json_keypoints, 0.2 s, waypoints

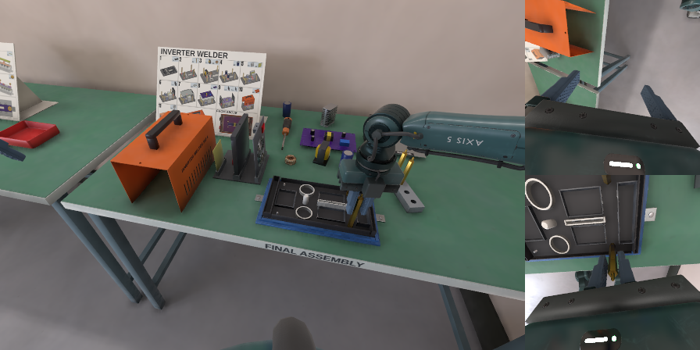R 504 -166 882, -1 0 -100, 3 -100 0, 20. L 308 407 1067, 43 -1 -90, -89 17 -42, 110. Base. Head 6 41. Camera 113 9 1299, 75 8 -65, 10 -99 0
{"right": {"points": [504.4, -165.7, 1002.1, 502.9, -146.2, 882.0, 504.2, -186.0, 882.1]}, "left": {"points": [256.9, 409.0, 1175.7, 250.5, 418.4, 1039.7, 366.1, 396.1, 1094.8]}, "base": [0.0, 0.0, 0.000], "head": [0.102, 0.709]}

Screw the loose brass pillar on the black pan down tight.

{"right": {"points": [505.0, -166.8, 1001.9, 493.8, -149.6, 882.0, 514.1, -183.9, 881.8]}, "left": {"points": [256.8, 409.0, 1176.0, 250.3, 418.4, 1040.0, 365.9, 396.1, 1095.1]}}
